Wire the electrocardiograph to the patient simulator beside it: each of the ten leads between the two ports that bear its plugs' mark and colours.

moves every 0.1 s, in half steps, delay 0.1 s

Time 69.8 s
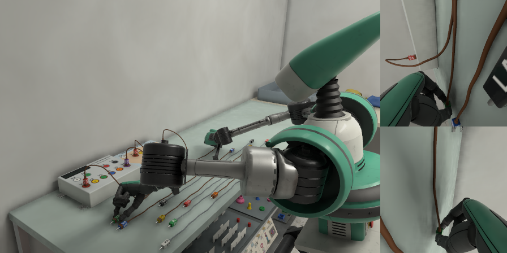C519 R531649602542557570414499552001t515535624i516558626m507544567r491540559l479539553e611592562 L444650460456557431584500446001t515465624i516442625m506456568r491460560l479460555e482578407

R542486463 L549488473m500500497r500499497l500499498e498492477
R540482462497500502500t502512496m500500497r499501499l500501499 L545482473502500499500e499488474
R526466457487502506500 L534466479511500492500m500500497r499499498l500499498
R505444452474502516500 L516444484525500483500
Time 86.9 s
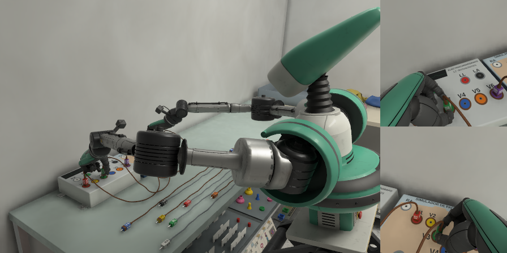C519 R453635565473593474429499571000t516536624i517558625m507545562r490543556l478542551e570588556 L420633502518593533587500450012t516472624i515434625m506457574r490459566l479462562e479569405

L498488501l500499499
L497476500
L499466498l500499498
L500458500e504478495
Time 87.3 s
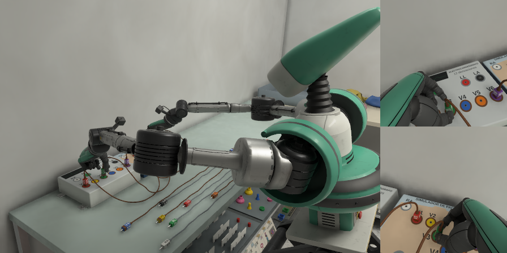C519 R453635565473593474429499571000t516536624i517558625m507545562r490543556l478542551e570588556 L420629502519592533587500451012t516472624i515434625m506457574r490460566l479461561e479569405

L500460500
L498470501l500500499
L498482501
L498490501
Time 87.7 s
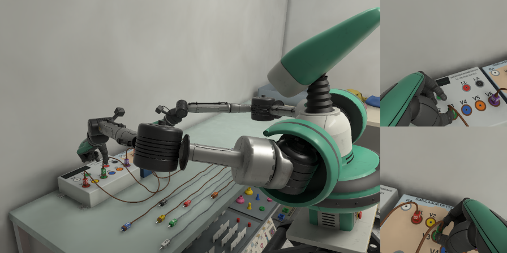C519 R453635565473593474429499571000t516536624i517558625m507545562r490543556l478542551e570588556 L420622502519593533587500451012t516472624i515434625m506457574r490460566l479461560e480565404

hold
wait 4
L497502502
hold
hold
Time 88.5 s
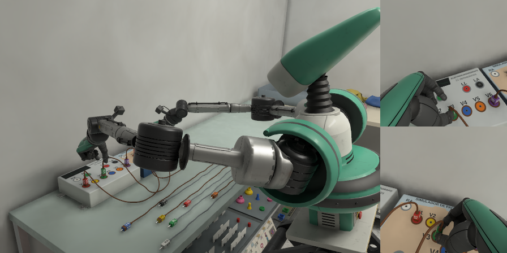C519 R453635565473593474429499571000t516536624i517558625m507545562r490543556l478542551e570588556 L420621502519593533587500450012t516472624i515434625m506457574r490460566l479461560e480565404

hold
L501508502
L501516502
L501528502
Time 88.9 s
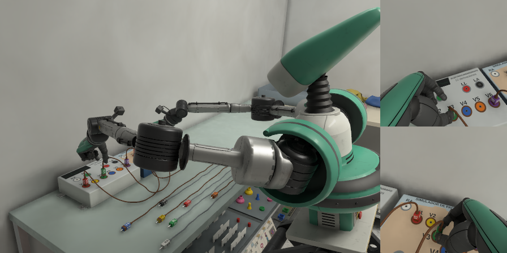C519 R453635565473593474429499571000t516536624i517558625m507545562r490543556l478542551e570588556 L420622502519592533587500450012t516472624i515434625m506457574r490460566l479461560e480565404

L500532503
L500530503
L500522503
L500512500
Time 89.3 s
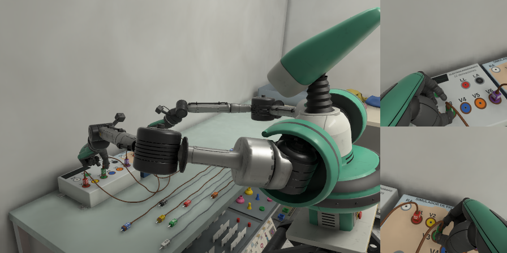C519 R453635565473593474429499571000t516536624i517558625m507545562r490543556l478542551e570588556 L420628502519592533587500450012t516472624i515434625m506457574r490460566l479461560e479568405

L500506500
hold
Lt499497500i500503500
Lt499495500i500505500
hold
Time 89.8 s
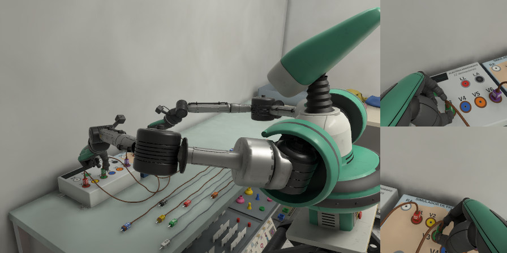C519 R453635565473593474429499571000t516536624i517558625m507545562r490543556l478542551e570588556 L420629502519592533587500450008t515470625i515437626m506457574r490460566l479461560e479568405

Lt500495500i500505500
Lt500495500i500505500
Lt500495500i500505500
Lt500495500i501506500
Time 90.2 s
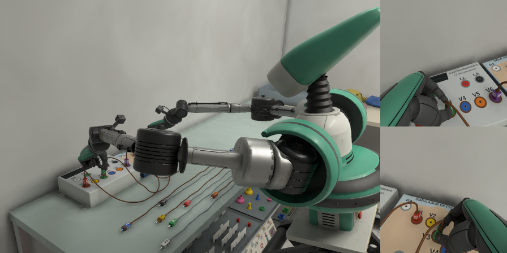C519 R453635565473593474429499571000t516536624i517558625m507545562r490543556l478542551e570588556 L420629502519592533587500450000t515464625i516442626m506457574r490460566l479461560e479568405

Lt500499500
Lt501496498i501505498m500500499r500500499l500500499
Lt501493497i501507497m500500497r500500497l500500497
Lt501492497
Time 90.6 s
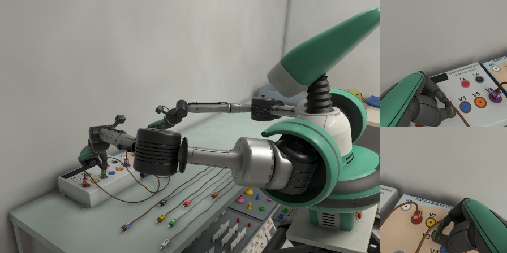C519 R453635565473593474429499571000t516536624i517558625m507545562r490543556l478542551e570588556 L420629502519592533587500450000t515463624i516445625m506457573r490460565l478461559e479568405

Lt501492498i501507498m500500497r500500497
Lt501494499i501505499m500500497r500500497l501499498
Lm500500497l501499498
Lm500500497r500499498l500499498
